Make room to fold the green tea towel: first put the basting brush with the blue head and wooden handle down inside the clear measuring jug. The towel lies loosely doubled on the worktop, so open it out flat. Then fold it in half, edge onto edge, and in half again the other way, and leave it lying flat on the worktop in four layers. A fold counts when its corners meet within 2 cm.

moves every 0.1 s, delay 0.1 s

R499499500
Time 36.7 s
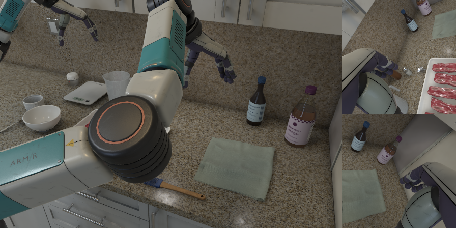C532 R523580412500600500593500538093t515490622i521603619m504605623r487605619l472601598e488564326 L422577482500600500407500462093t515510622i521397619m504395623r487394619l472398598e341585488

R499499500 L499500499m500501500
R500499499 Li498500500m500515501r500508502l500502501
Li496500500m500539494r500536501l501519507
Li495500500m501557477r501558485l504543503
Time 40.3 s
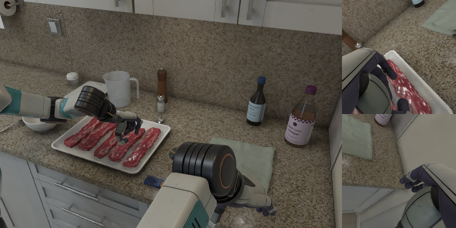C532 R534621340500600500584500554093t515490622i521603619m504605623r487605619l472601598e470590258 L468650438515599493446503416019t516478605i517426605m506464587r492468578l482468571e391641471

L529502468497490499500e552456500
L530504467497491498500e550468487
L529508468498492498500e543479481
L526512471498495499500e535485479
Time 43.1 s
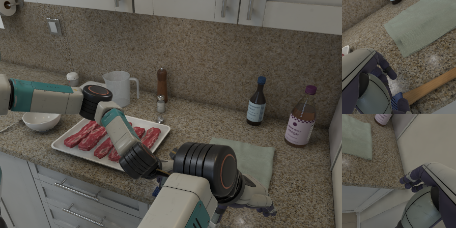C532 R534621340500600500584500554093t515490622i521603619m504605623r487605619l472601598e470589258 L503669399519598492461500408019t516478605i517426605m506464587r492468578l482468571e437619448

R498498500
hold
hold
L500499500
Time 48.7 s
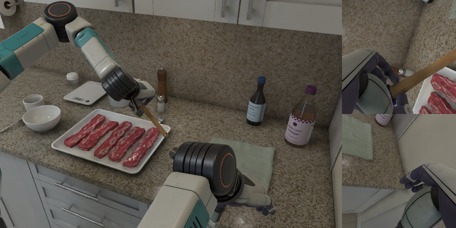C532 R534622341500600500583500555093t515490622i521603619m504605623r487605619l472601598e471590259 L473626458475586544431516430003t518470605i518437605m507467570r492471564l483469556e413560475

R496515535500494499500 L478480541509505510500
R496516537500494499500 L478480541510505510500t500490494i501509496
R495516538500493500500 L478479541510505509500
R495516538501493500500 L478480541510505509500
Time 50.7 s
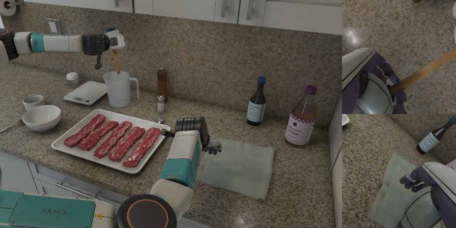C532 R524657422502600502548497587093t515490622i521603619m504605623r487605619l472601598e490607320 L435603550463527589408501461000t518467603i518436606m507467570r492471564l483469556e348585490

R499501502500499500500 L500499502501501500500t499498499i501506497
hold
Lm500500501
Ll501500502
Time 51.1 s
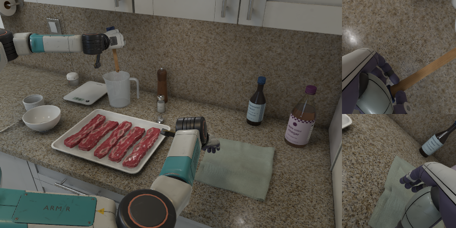C532 R524658424502600503547497588093t515490622i521603619m504605623r487605619l472601598e490607322 L434603553463526589407500462000t518467603i518436606m507467570r492471564l483469556e348586490

hold
hold
hold
L499499499
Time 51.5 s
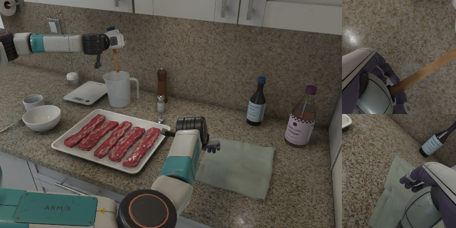C532 R524658425502600503547497588093t515490622i521603619m504605623r487605619l472601598e490607322 L434603553463526589407500462000t518467603i518436606m507467571r492471564l483469557e348586490

hold
R501500498 L502500499
hold
L500504500498500501500
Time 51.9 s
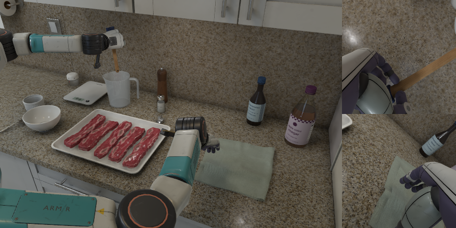C532 R524658424502600503547497588093t515490622i521603619m504605623r487605619l472601598e490607322 L434603553464526590407500462000t518467603i518436606m507467571r492471564l483469557e348586490

L499512501495501501500
L499520502493501501500
L497525503492500500500
R499499501 L497527504492500498500
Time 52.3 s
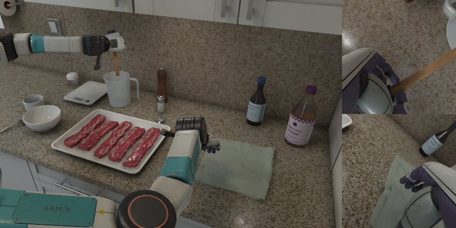C532 R524658424502600503547497588093t515490622i521603619m504605623r487605619l472601598e490607322 L434608553464531588407497463000t518467603i518436606m507467571r492471564l483469557e348586490

L497528504493500497500
R500499500 L497528504493500497500
L498528504493500497500
L498527503493500497500t499498499i502507496m500500501r500500499
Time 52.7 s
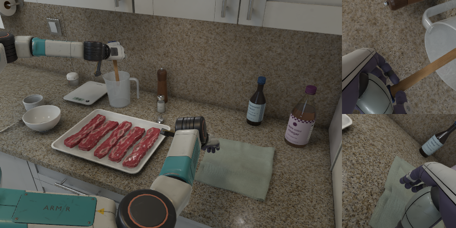C532 R524658424502600503547497588093t515490622i521603619m504605623r487605619l472601598e490607322 L433621555465542584407496463000t518467603i518436606m507467571r492471564l483469557e347587490

L498524502494501497500
L498521502495501498500
R500500500 L498519502496500499500
R500500500 L499517501496500498500
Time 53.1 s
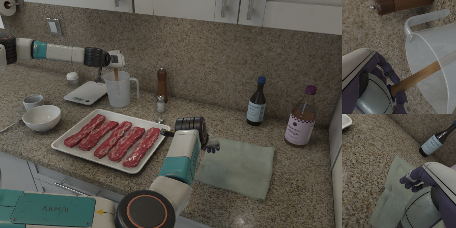C532 R524658424502600503547497588093t515490622i521603619m504605623r487605619l472601598e490607322 L433633556468550580407496465001t518468604i519437605m507467571r492471564l483469557e348588490

L498515500496500498500
R499499500 L498514501497500499500
L500514501497500499500
L500510500497500499500
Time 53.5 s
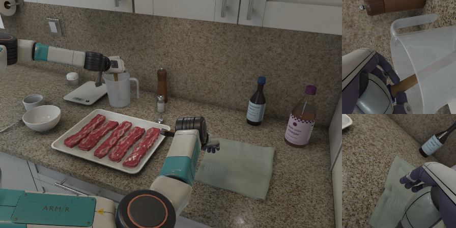C532 R524658424502600503547497588093t515490622i521603619m504605623r487605619l472601598e490607322 L432640557468555577407496465001t518468604i519437605m507467571r492471564l483469557e349589490

R500500499 L500504499
L500500499
hold
hold
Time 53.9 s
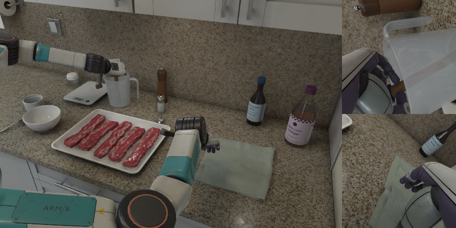C532 R524658424502600503547497588093t515490622i521603619m504605623r487605619l472601598e490607322 L432643557469558576407496465001t518468604i519437605m507467571r492471564l483469557e349589490

Lt499499499i500503498r500500499l500500501
R500499499 Lt500500499i500501500r500500499l500500499
Lt500501500i500499500r499500500l501500500
L499498499r499500500l501500500
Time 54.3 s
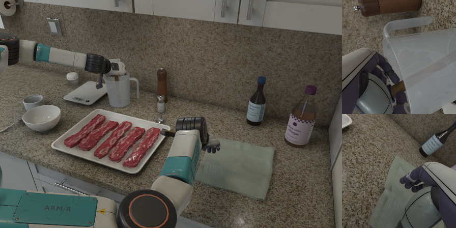C532 R524658424502600503547497588093t515490622i521603619m504605623r487605619l472601598e490607322 L432643557469558576407496465001t518468603i519436606m507467571r492471564l483469557e349589490

R499499500 Lt500502500i500499500r500500501l500500501
R501500500 Lt500503500i500497500m500500503r500500502l500500502
Lt500506501i499494500m500498508r500500505l500500506
R500499499 Lt499508502i498492500m500498511r500501506l500499509
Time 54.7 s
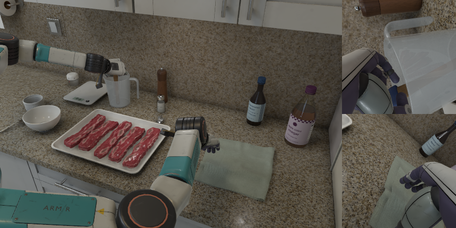C532 R524658424502600503547497588093t515490622i521603619m504605623r487605619l472601598e490607322 L433643557469558576407496465005t518471604i519434606m507467573r492471566l482469558e349588490

Lt498509502i498491500m500497510r499498508l500500505
Lt499506501m500498507l500500505
Lr499498505l500499506
L498500500m499499502r500499503l500499502
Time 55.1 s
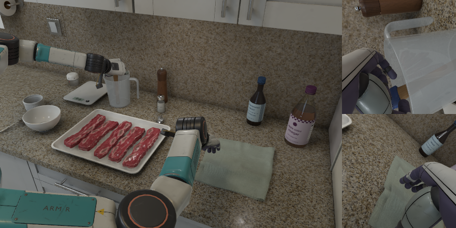C532 R524658424502600503547497588093t515490622i521603619m504605623r487605619l472601598e490607322 L433643557469558576406496465021t517480606i517424606m507464585r491469575l482469566e349589490

L498498499l500499502
L500494496r500500501l500499502
L503490492m500500501l500499503
L504487490
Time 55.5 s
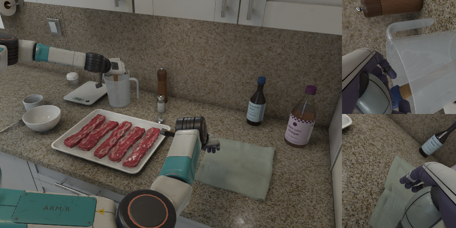C532 R524658424502600503547497588093t515490622i521603619m504605623r487605619l472601598e490607322 L433641556469558576406496465022t517481606i517424606m506464586r491469578l482468569e349589490

L505484488
L505480485
L507477481
R499499499 L507474478
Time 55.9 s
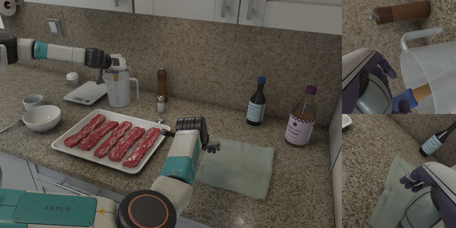C532 R524658424502600503547497588093t515490622i521603619m504605623r487605619l472601598e490607322 L436634549469558576406496465022t517481606i517424606m506464587r491469579l482467570e348588490

R500500500 L508476480
R500500501 L506481486
L503488491
hold
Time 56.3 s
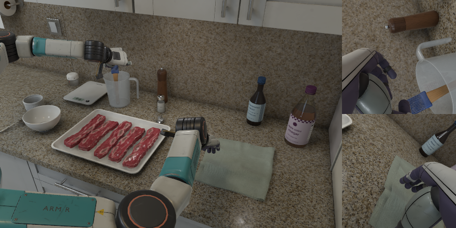C532 R524658424502600503547497588093t515490622i521603619m504605623r487605619l472601598e490607322 L439625542469558576406496465022t517481606i517424606m506464587r491469579l482467570e349587490

R500499500 L500498499
hold
R500500499
L500500499t500500501i500499502
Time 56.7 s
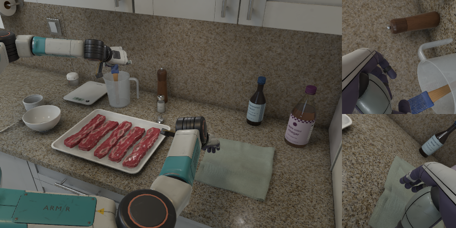C532 R524658424502600503547497588093t515490622i521603619m504605623r487605619l472601598e490607322 L439624542469558576407496465022t517481606i517424606m506464587r491469579l482467570e349587490

Lt500504505i498493508
L500500500t502514513i498483513
Lt499523514i499479510
Lt496524510i501484505
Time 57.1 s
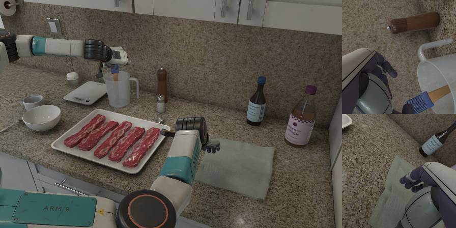C532 R524658424502600503547497588093t515490622i521603619m504605623r487605619l472601598e490607322 L439624542469558576407496465037t518490615i515411617m506464587r491469579l482467570e349586490

R500499500 Lt499516504
Li500495500
R499499500 Lt501502500
Lt499501499
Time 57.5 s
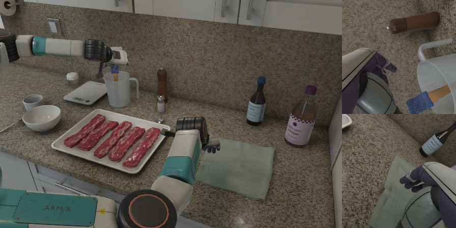C532 R524658424502600503547497588093t515490622i521603619m504605623r487605619l472601598e490607322 L438624542469558576407496465064t517510622i515398619m506464587r491469579l482467570e349586490

R500500500m500499500 L500499500i500499500
R501500499i498500500m500488501r500493502l500499501 L502500500t499500500
Ri496500500m500458493r500469502l501484506
Ri495500500m501445481r502440484l505455503 L500499499
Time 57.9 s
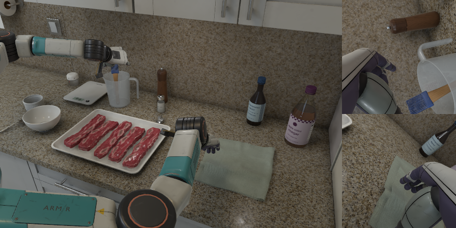C532 R524658424502600503547497588093t515490622i520603619m504597624r487601621l472600599e490607322 L439624542469558576406496465065t515510622i515397619m506464587r491469579l482467570e349586490

Rm502450469r503438461l508440484
Rm502473475r501460458l508452470
Rm501489486r501486474 L498500500
Rm501495492r501498492l503492484
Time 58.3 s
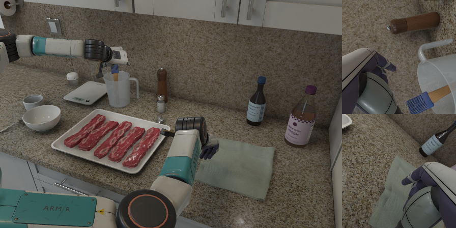C532 R524658424502600503547497588066t515490622i516603619m506540594r490533584l479537583e490607322 L439624541469558576406496465065t515510622i515397619m506464587r491469579l482467570e349586490

Rm500497494r501499497l502498496 L499499500
Rt500504500i500497501l502498495 L501498494499499499500t500496500i500503501
R500500500t500507500i499494502 L503497484497497497500t500493500i500506502
Rt500510500i499491502l502500497 L505496472494494495500t500490500i500509503
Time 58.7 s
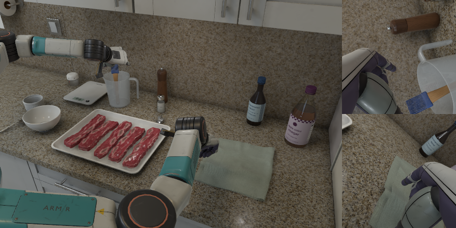C532 R524658424502600503547497588061t515492622i516602619m506536588r491531579l481532573e490607322 L439624540469559574407497464062t515508622i515398619m506464587r491469579l482467570e349586490

Rt500510500i499490502 L506495461492492493500t500490500i500510503
Rt500511500i500491502 L508493454490491491500t500489500i500510502
Rt500511500 L507493451489490490500t500489500i500510502
R500499500t500510500i500495501 L508493450489490491500t500490500i500511501e515489502
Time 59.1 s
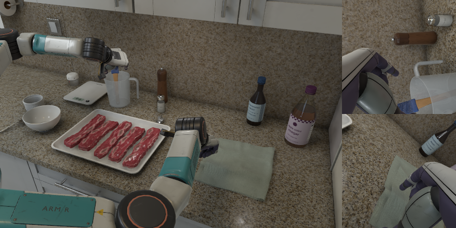C532 R524658424502600503547497588043t515505622i515590622m506536587r491531578l482532571e490607322 L442622521469572562412502453043t515495622i515411622m506464587r491469579l482467570e353585491

R500500501t500507500i500493501 L508494451489490491500t500493500i500510501e517488502
Rt500506500i500490501 L508493451488490491500t500494500i500510500e520488501
Rt500504500i500489500 L508493450488490491500t500495500i500510500e521489501
Rt500504500i500490500 L509494450489489491500t500495500e525487500
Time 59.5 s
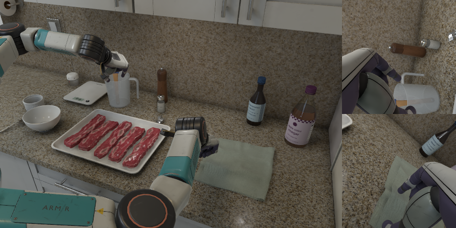C532 R524658424502600503547497588029t515514622i515581623m506536587r491531578l482532571e490607322 L446620499472585544420505440026t515485622i516424623m506464587r491469579l482467570e360580492

Rt500505500i500492500 L512496451489489490500t500494500i500505500e528487499
R500499499t500506500 L517498453488490490500t500493500i499502500e530487498
Rt500507500i500496500 L523503456488491491500t500502499i500504499r500500499
Rt500499499i500494499m500500499r500500499 L530508462490491492500t500494498i500509498m500501498r500500497l501501499
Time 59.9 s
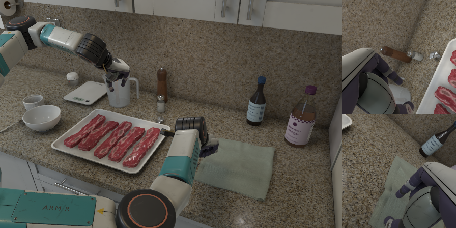C532 R524658424502600503547497588018t515521622i515572623m506536587r491531578l482532571e490607322 L453619477480595525432505427016t515478622i515430623m506464587r491469579l482467570e372575491

Rt501510497i502485497m501499497r500499497l501499497 L537513470491492492500t500498500i500499500m500499500r500500499l500500501
Rt500503500i500501500m500501500r500500499l501500500 L542516479492494493500m500499500l500500501
R500499500t500502501i499506501m500501501l500500501 L544519487494495495500t500499500i500496500m500500501
L545521494496496496500t501491498i501508499m500501498r500501497l501500498e538504488
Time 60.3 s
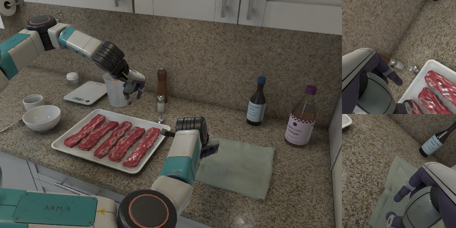C532 R524658424502600503547497588009t516527621i516565622m506536586r491531577l482532569e490607322 L470626465488599511441502420014t515476622i515431623m506463587r491469578l482468570e390573488

R500499500 L546523500497497497500t501485496i502515497m500502496r500501496l502501496
R500500499 L548523502498498497500t501487496i502514497m500502496r500501496
R500500499 L548523503498499497500t499506502i499491501m500499502r500499502l500499502
L546523503498499497500l500499502e533513483
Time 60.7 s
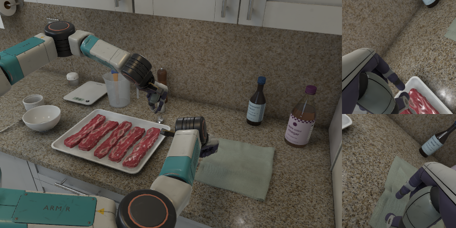C532 R524658424502600503547497588013t515525622i515570623m506537587r491531578l481532570e490607322 L491636464491599506445500417000t516463618i517445620m506465583r491470575l483469566e407577483

L546523503498498497500l500499502e532513480
L546523504498498496500l500500502e533513478
L546523504498498497500
L544521505498498497500t500501500
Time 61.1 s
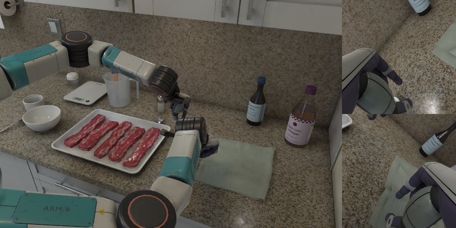C532 R524658424502600503547497588013t515525622i515570623m506537587r491531578l481532570e490607322 L511646465495600501447498415012t515474622i515430623m506463587r491468578l482468569e422583474

L541521504499498497500
L535517504499499497500
L526512503
L515507503500499498500
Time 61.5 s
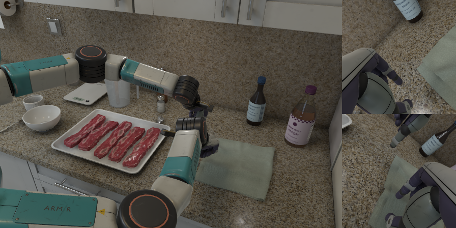C532 R524658424502600503547497588013t515525622i515570623m506537587r491531578l481532570e490607322 L529655466497600497449497414013t515475622i515430623m506463587r491468579l482468570e435591462

R499498500 L505502502
L501499502
R500500501 L500499503
R499500500
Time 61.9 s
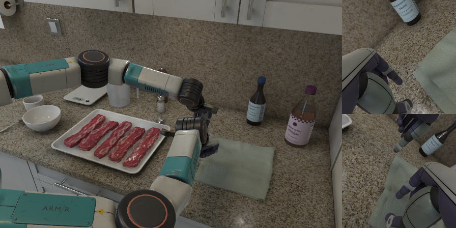C532 R524658424502600503547497588013t515525622i515570623m506537587r491531578l481532570e490607322 L531657466499600497450497413013t515475622i515430623m506463587r491468579l482468570e438593457

hold
hold
L500499501
hold
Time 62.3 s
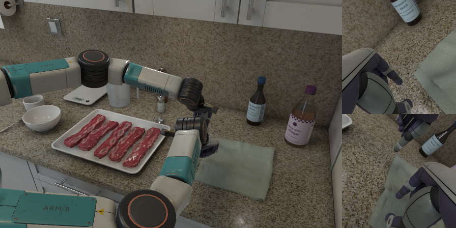C532 R524658424502600503547497588013t515525622i515570623m506537587r491531578l481532570e490607322 L531657467499600498450497413013t515475622i515430623m506463587r491468579l482468570e438593458

L500499499500501500500
hold
R500499500
L499499500
hold
